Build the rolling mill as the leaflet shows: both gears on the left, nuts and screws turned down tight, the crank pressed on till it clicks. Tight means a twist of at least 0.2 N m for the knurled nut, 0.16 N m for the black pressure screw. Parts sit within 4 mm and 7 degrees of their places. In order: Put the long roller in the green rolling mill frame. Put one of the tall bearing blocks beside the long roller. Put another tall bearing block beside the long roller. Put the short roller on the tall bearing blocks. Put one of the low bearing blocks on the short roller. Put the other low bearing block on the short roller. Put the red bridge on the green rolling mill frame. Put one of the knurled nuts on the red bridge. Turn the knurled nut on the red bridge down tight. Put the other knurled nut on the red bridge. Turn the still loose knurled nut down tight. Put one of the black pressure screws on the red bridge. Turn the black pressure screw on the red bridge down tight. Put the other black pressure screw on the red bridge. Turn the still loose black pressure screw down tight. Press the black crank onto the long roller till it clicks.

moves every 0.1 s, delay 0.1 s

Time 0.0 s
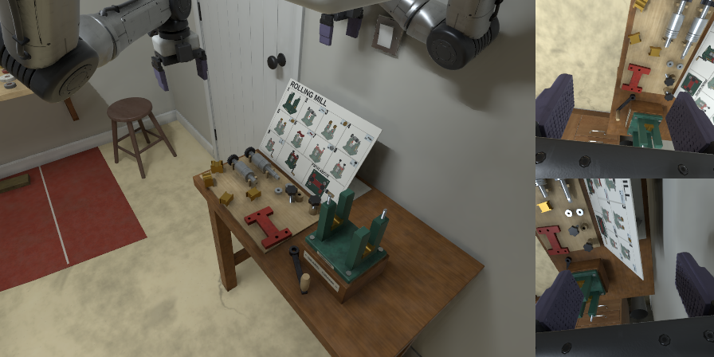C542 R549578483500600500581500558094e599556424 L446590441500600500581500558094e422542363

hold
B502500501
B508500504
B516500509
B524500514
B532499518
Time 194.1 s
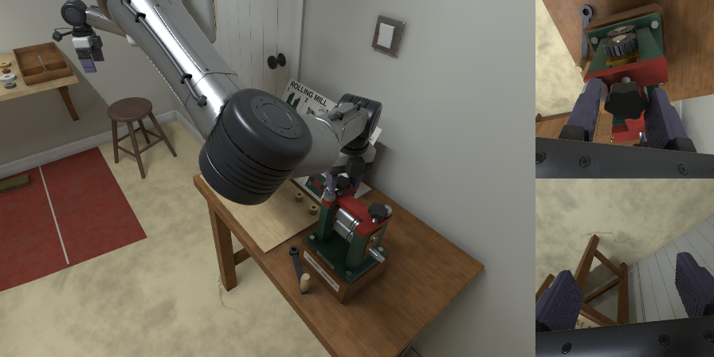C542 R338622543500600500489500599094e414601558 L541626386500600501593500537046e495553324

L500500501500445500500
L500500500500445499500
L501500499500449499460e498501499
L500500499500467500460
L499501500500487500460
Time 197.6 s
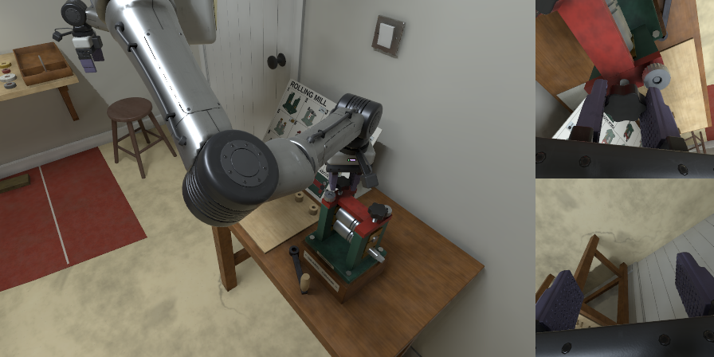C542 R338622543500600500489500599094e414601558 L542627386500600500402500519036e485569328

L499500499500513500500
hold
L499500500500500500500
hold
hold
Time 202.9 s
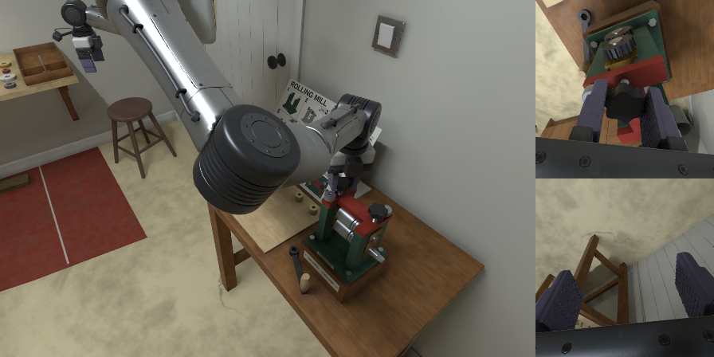C542 R338622544500600500489500599094e414601558 L542627386500600500599500490036e491560325

L499500499500555501500
L499500499500555500500e493510501
L499500499500555501500
L499500499500555501500
L499500499500555500500
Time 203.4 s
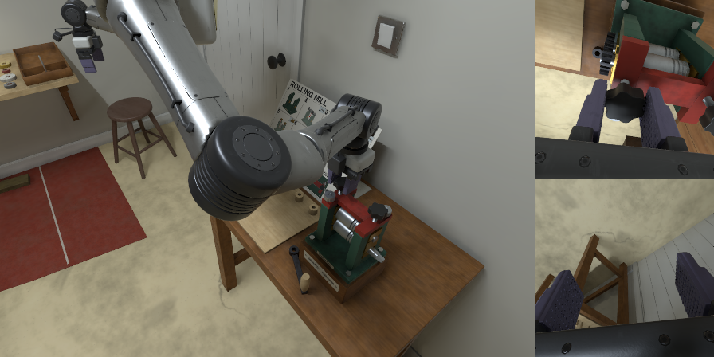C542 R338622544500600500489500599094e414601558 L542627386500600500547500411036e489564326

L499500499500555501500
L499500499501555501500e493511502
L499500499500555500500e495507501
L499500499500555500500
L499500499501555500500
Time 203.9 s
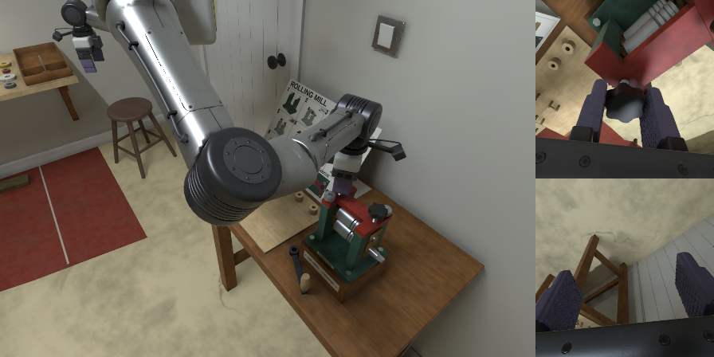C542 R338622543500600500489500599094e414601558 L542627386500600500452500412036e486568327

L499500499501555500500e500498499
L499500500501555500500
L499500500500555500500
L499500500500555500500
L499500500501551500510
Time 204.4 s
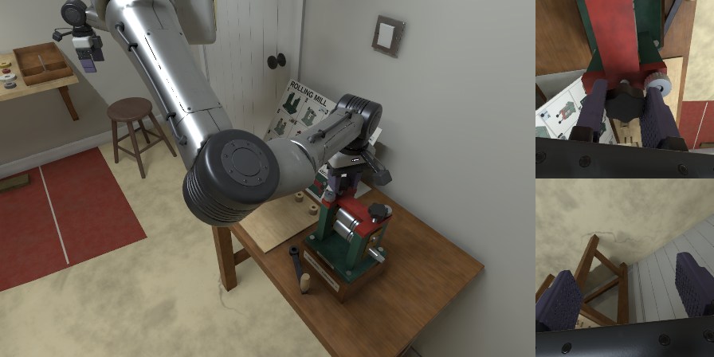C542 R338622543500600500489500599094e414601558 L542627386500600500400500492036e485570328

L499500500500532500500
L499500500500513500500
hold
hold
hold
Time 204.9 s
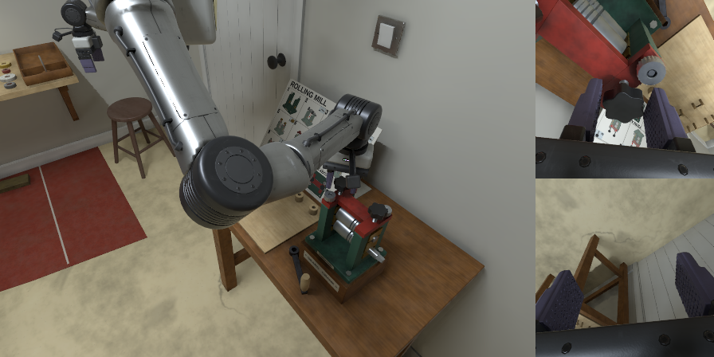C542 R338622543500600500489500599094e414601558 L541627386500600500405500530046e484571328

L500500500500496500500
L500500500500476500500
L500500500500455500500
L501499500500444500500
L501499500500442500500
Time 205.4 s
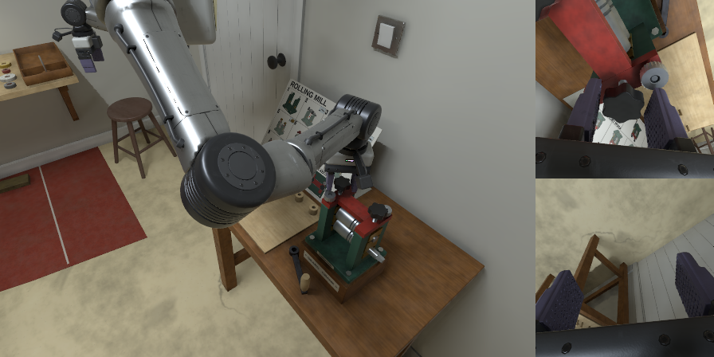C542 R338622543500600500489500599094e414601558 L541627386500600500401500488046e486568327

L500500500500442500500e505491497
L500500500500442500500
L500500500500441500500
L500499500501441500500
L500500500500441500500
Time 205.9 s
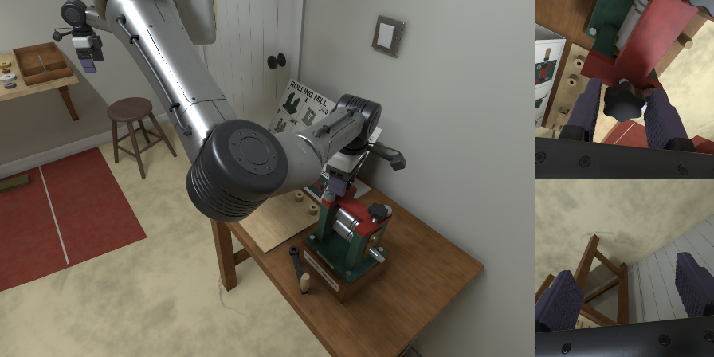C542 R338622543500600500489500599094e414601558 L541627386500600500460500408046e489562326

L500500500500442500500e504494499
L500500500500442500500
L500500500500442500500
L500500500500442500500
L500500500500442500500
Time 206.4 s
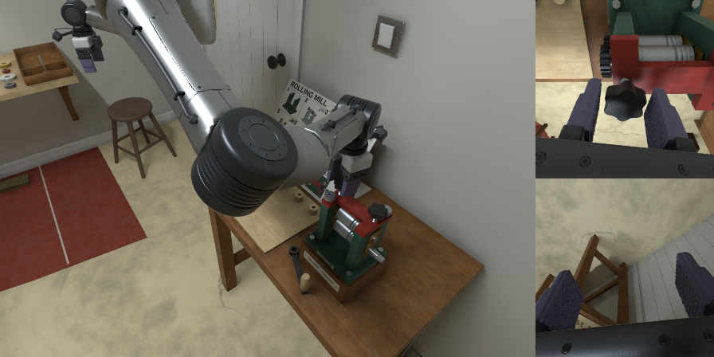C542 R338622543500600500489500599094e414601558 L541627386500600500559500420046e492558325

L500500500500441500500e503494499
L500500500500441500500
L500500500500441500500
L500500499500442500500
L500500499500442500500
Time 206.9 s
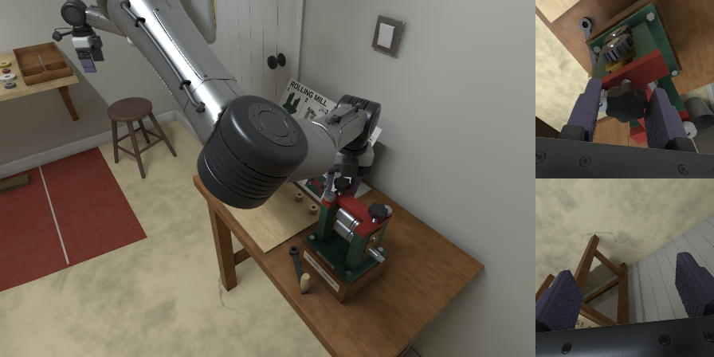C542 R338622543500600500489500599094e414601558 L541627386500600500599500512046e494554325

L500500500500445500500e498502500
L500499500501465500500
L499500500501486500500
hold
L501500500500500500460
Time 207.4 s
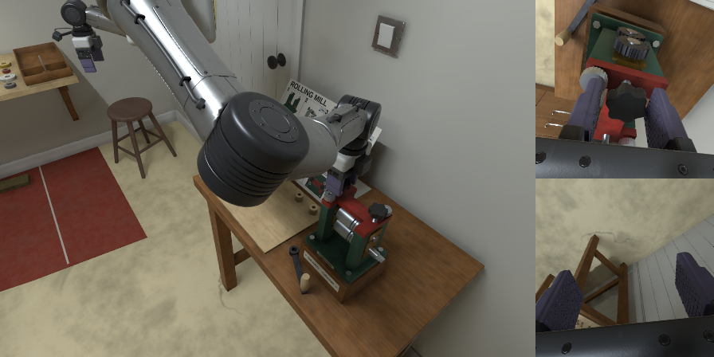C542 R338622543500600500489500599094e414601558 L541627386500600501573499568046e494554325

L500500500500501500460
L500500500500500500460
L500500500500500500460
L499500499499500500464
hold
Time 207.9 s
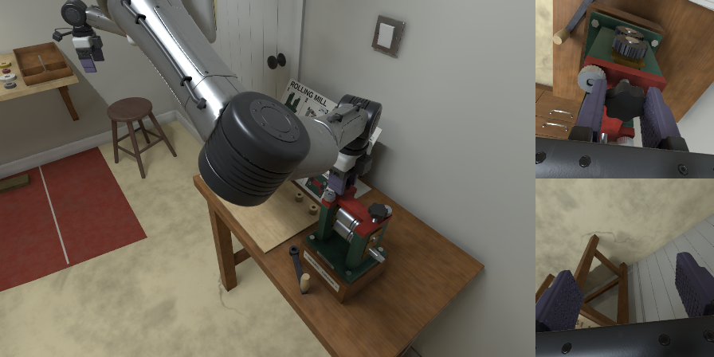C542 R338622543500600500489500599094e414601558 L542627386500600501573499568036e494554325

hold
hold
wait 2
L499500499500523501500
L499500499500547501500e495508500
L499500499499559501500
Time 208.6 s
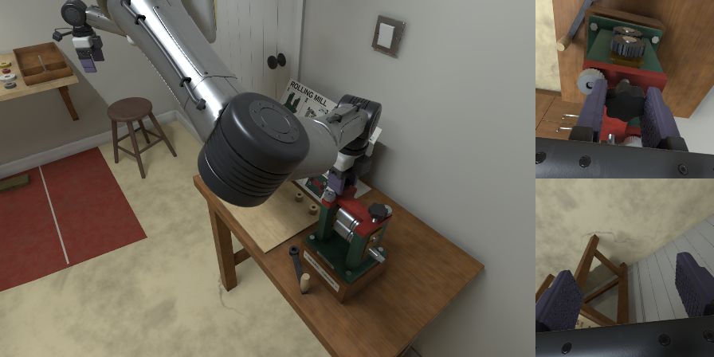C542 R338622543500600500489500599094e414601558 L542627386500600501591499542036e493556325

L499500499500559501500
L499500499500559501500
L499500499500559501500
L499500499500558501500e495510502
L499500499500558501500
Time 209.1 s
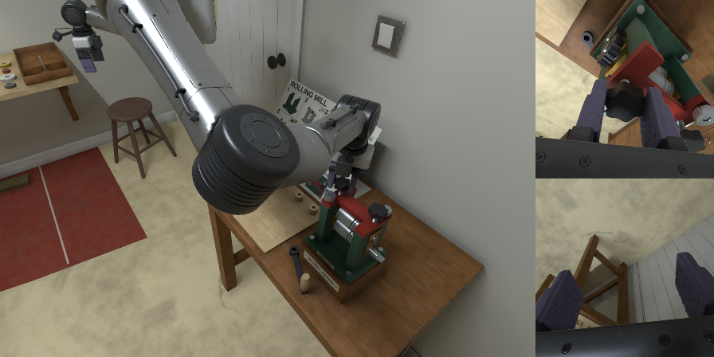C542 R338622544500600500489500599094e414601558 L542627386501600500582500442036e491560325

L499500499500559501500
L499500499500559501500
L499500499501558501500e494511503
L499500499501558501500
L499500499501559501500
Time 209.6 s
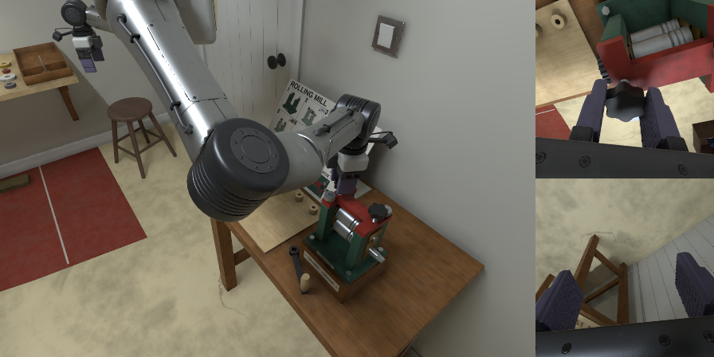C542 R338622544500600500489500599094e414601558 L542627386501600500491500400036e488565326

L499500499501559501500
L499500499501559501500
L499500499501559500500e497503500
L499500499501558500500
L499500499501558500500e500498499
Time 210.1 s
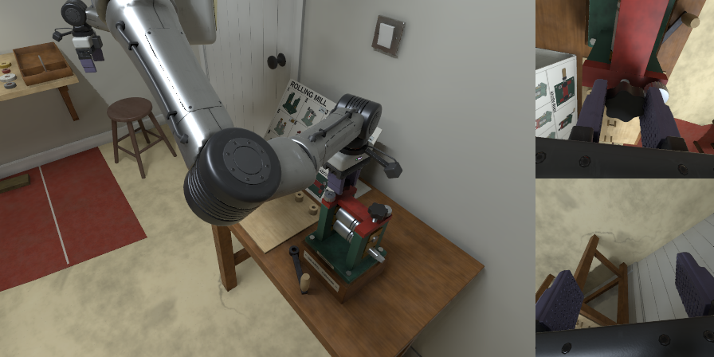C542 R338622543500600500489500599094e414601558 L542627386500600500409500458036e486568327

L499500499500559500500
L499500499500556500500
L499500499500538500500
L499501500500516500500
hold
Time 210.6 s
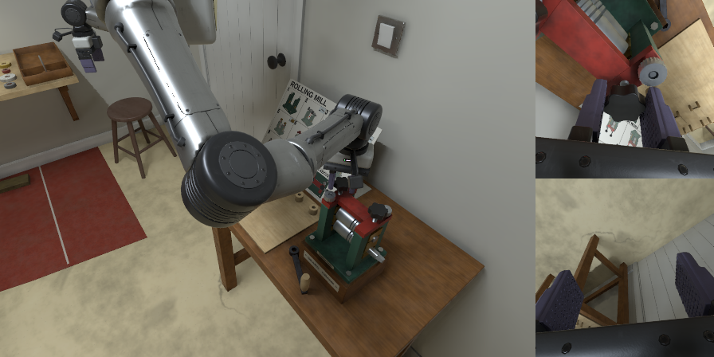C542 R338622543500600500489500599094e414601558 L541627386500600500404500529036e485569327

hold
L500501501500502500509
hold
hold
hold
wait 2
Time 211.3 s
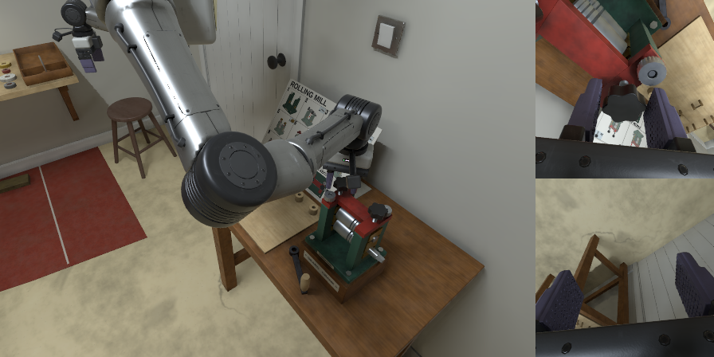C542 R338622543500600500489500599094e414601558 L541627386500600500405500530045e485569328

L500498499
L500492500
L499485499500499500500
L497478496500498500500
L494476489500497500500
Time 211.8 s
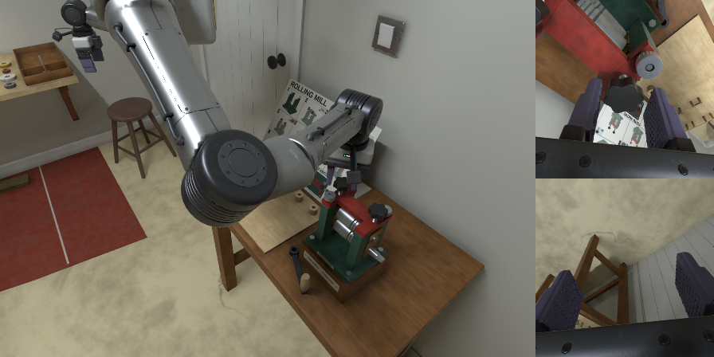C542 R338622543500600500489500599094e414601558 L541622386500600500404500529045e485567326

L486488478500492500500
L479506467500487500500
L473523461500485501500
L473533460500485501500
L476543464500486500500
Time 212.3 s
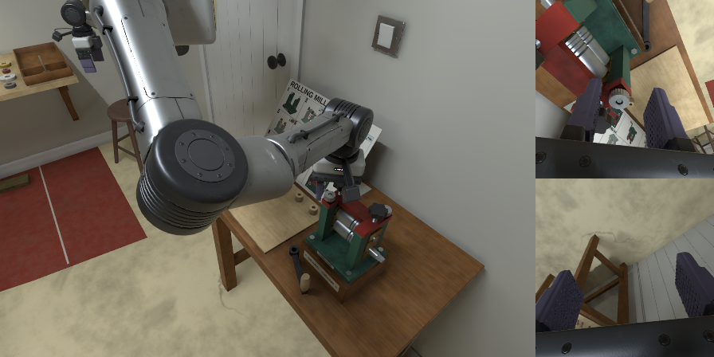C542 R338622543500600500489500599094e414601558 L530626370500600500400500509045e475557315

L480550469501487500500
L484555477500489500500
L488557483500491500500
L492558489500493499500e495528512
L495556492500494499500
